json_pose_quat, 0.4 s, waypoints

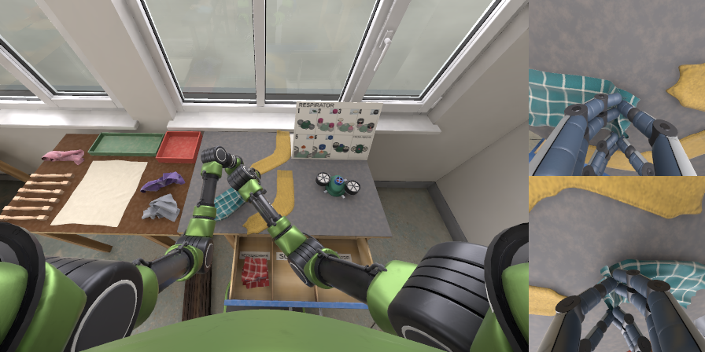R 522 76 813, 5 16 -99, -79 61 6, 0, tips 0 -9 145, 12 3 146, -12 3 147. L 575 129 813, -9 -4 -99, 64 -76 -3, 0, tips 0 9 145, 12 -2 146, -12 -2 147. Base. Head 0 57. Camera 104 1 1601, 54 0 -84, 0 -100 0
{"right": {"position": [0.522, 0.076, 0.813], "rotation": [0.056, -0.439, 0.895, 0.062], "gripper": 0.000, "thumb": [0.000, -0.009, 0.145], "index": [0.012, 0.003, 0.146], "middle": [-0.012, 0.003, 0.147]}, "left": {"position": [0.575, 0.129, 0.813], "rotation": [0.003, 0.938, 0.343, -0.051], "gripper": 0.000, "thumb": [0.000, 0.009, 0.145], "index": [0.012, -0.002, 0.146], "middle": [-0.012, -0.002, 0.147]}, "base": [0.000, 0.000, 0.000], "head": [0.002, 0.999]}

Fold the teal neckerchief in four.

{"right": {"position": [0.524, 0.073, 0.789], "rotation": [0.053, -0.439, 0.895, 0.060], "thumb": [0.000, 0.003, 0.139], "index": [0.012, -0.004, 0.142], "middle": [-0.012, -0.006, 0.142]}, "left": {"position": [0.577, 0.128, 0.789], "rotation": [0.000, 0.938, 0.344, -0.042], "thumb": [0.000, -0.017, 0.130], "index": [0.012, 0.015, 0.136], "middle": [-0.012, 0.018, 0.135]}, "base": [0.000, 0.001, 0.000]}
